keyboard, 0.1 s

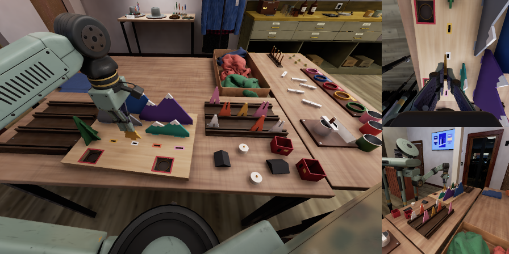R -204 320 308, 1 100 -1, 10 1 99, 5. Base. Camera 1307, 0 73 68, 100 0 0

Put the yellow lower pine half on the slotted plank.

> a23 f5 w5 x5
